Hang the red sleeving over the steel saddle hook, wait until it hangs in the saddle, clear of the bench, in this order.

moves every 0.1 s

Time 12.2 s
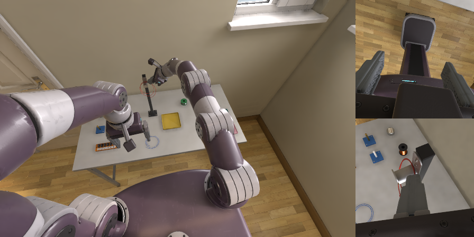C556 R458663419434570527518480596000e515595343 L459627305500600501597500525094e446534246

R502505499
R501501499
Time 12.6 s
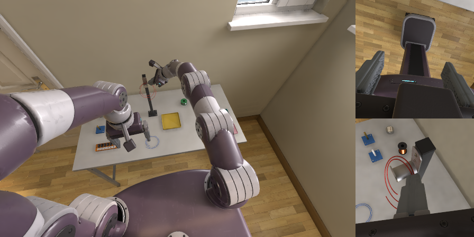C556 R458665419434570527518479596000e515596343 L459627305500600501597500525094e446534246

hold
hold
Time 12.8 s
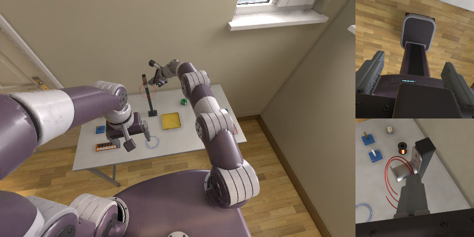C556 R458665419434570527518479596000e515596343 L459627305500600501597500525094e446534246

hold
hold
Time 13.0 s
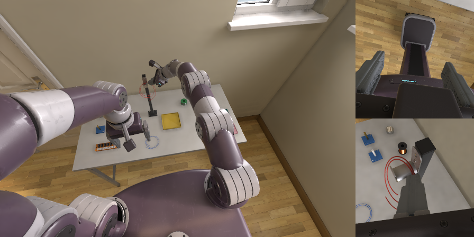C556 R458665419434570527518479596000e515596343 L459627305500600500597500525094e446534246

hold
hold
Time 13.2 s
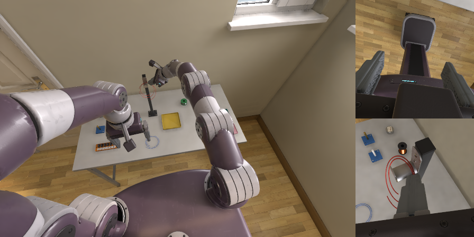C556 R458665419434570527518479596000e515596343 L459627305500600500597500525094e446534246

R500499498500500500514
R500499499500500500513
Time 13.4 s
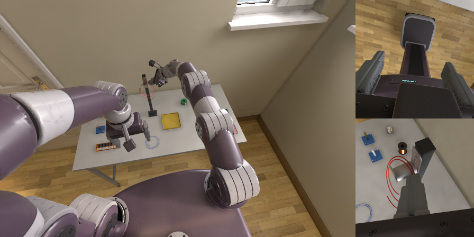C556 R458665419434570527518479596008e515596343 L459627305500600501597500525094e446534246

hold
hold
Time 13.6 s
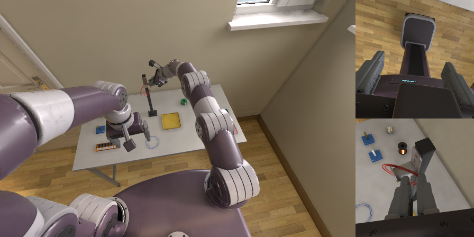C556 R458665419434570527518479596013e515597343 L459627305500600501597500525094e446534246

hold
R503496497
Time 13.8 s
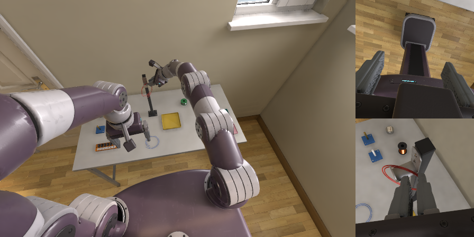C556 R458665419434570527518479596013e515597343 L459627305500600501597500525094e446534246

R506491496
R510486494
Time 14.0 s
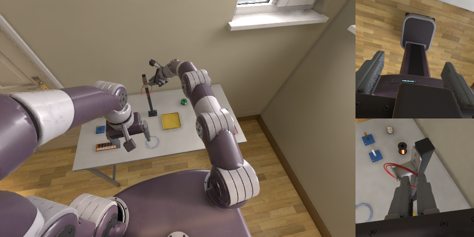C556 R459664419434569528518479596013e515594342 L459627305500600500597500525094e447534246

R514482492
R515477488
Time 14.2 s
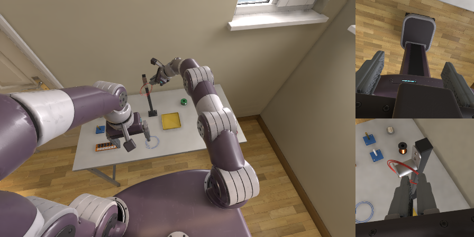C556 R462660417434569528518479596013e517590341 L460627305500600500597500525094e447534246

R513472484500500500540
R513468480500499500540
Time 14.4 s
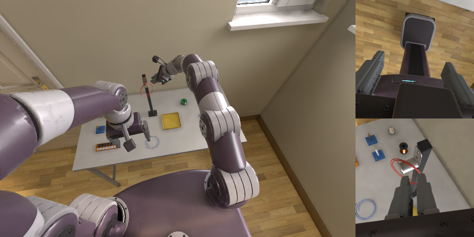C556 R465655414433569528519479596015e519583339 L459627305500600500597500525094e446534246

R513465478500499500540
R513466478500499500540
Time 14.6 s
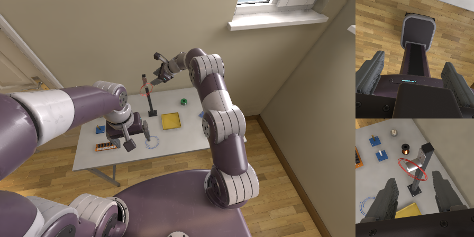C556 R468648410433569528518479596055e521575335 L459627305500600500597500525094e446534246

R511469479499500500539
R509475483
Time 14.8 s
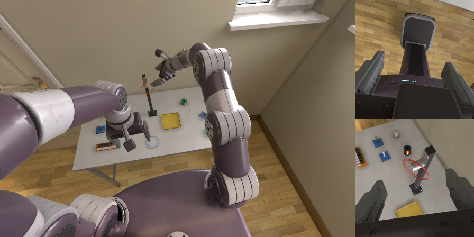C556 R470641406433569528519479596094e522568331 L459627305500600500597500525094e446534247

R507482488
R504489492
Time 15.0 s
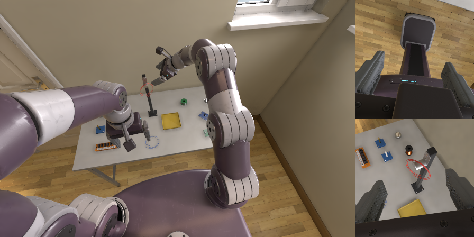C556 R472638404433569528519479596094e523565329 L459627305500600500597500525094e446535247

hold
hold
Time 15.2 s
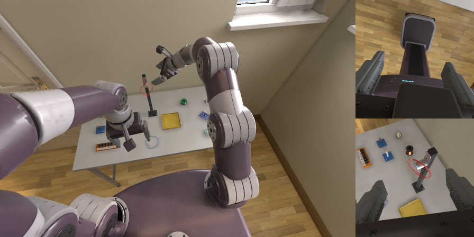C556 R472636403433569528519479596094e524564328 L459627305500600500597500525094e446534247

hold
hold
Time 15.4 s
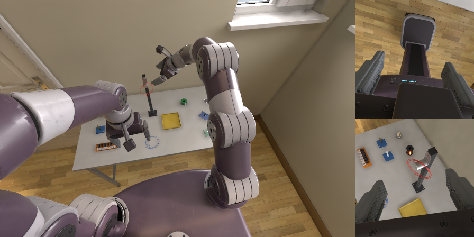C556 R472637403433569528518479596094e524564328 L459627305500600500597500525094e446534246

hold
hold
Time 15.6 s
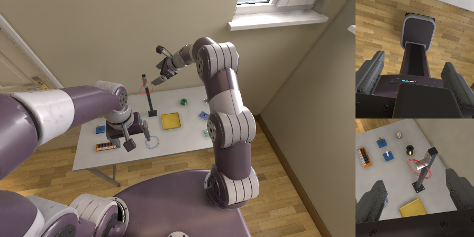C556 R472637403433569528518479596094e524564328 L459627305500600500597500525094e446534246

hold
hold
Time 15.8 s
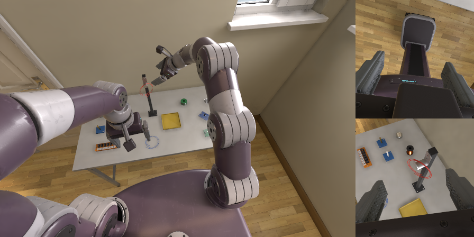C556 R472636403433569527518479596094e524564328 L459627305500600501597500525094e446534246

hold
hold
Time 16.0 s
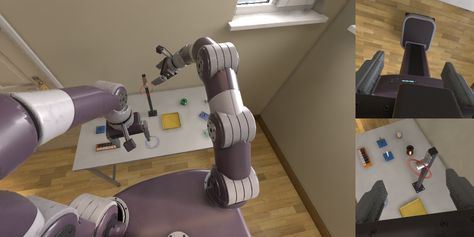C556 R472637403433569527518479596094e524564328 L459627305500600501597500525094e446534246

hold
hold
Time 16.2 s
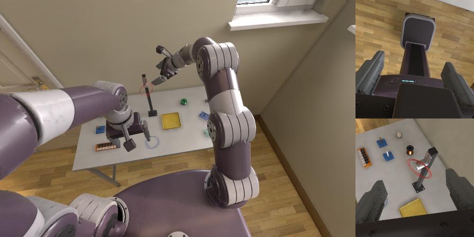C556 R472637403433569527518479596094e524564328 L459627305500600500597500525094e446534246

hold
hold
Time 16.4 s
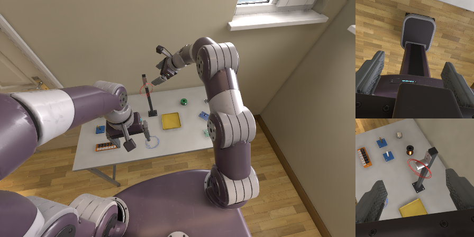C556 R472637403433569527518479596094e524564328 L459627305500600501597500525094e446534246

hold
hold
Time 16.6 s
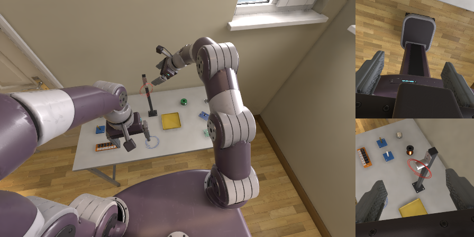C556 R472637403433569527518479596094e524564328 L459627305500600501597500525094e446534246

hold
hold
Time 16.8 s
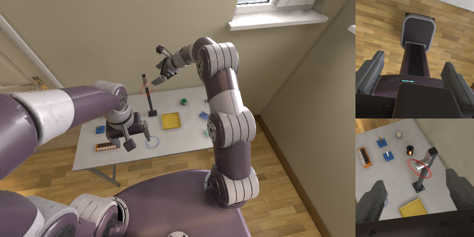C556 R472637403433569527518479596094e524564328 L459627305500600500597500525094e446534246

hold
hold
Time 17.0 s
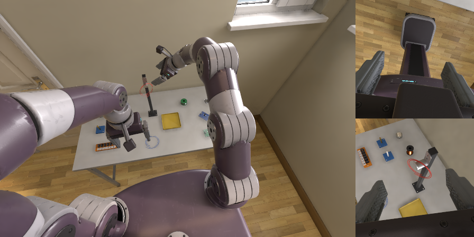C556 R472637403433569527518479596094e524564328 L459627305500600501597500525094e446534246

hold
hold
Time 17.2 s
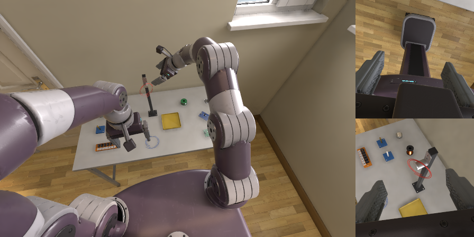C556 R472637403433569527518479596094e524564328 L459627305500600500597500525094e446534246

hold
hold
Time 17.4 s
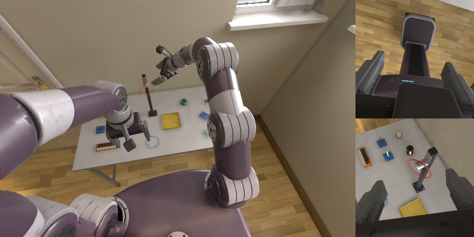C556 R472637403433569527518479596094e524564328 L459627305500600501597500525094e446534246

hold
hold
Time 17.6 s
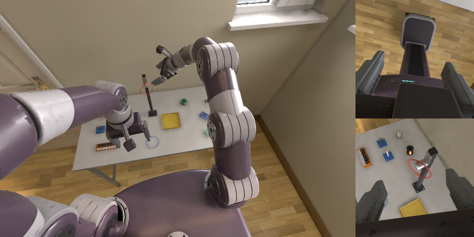C556 R472637403433569527518479596094e524564328 L459627305500600500597500525094e446534246

done
